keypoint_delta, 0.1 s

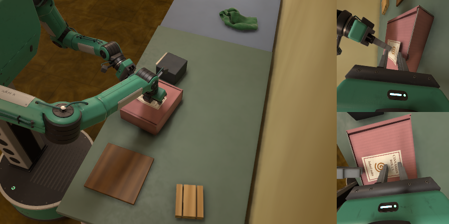R -8 1031 855, 18 93 31, 86 0 -50, 28. L -85 1015 909, 63 41 -66, -37 91 21, 26. Base. Camera 1113, 4 79 61, 100 -4 0

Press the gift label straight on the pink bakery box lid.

R500496500495499502503500497 L480488527498503502501495500 B500500500
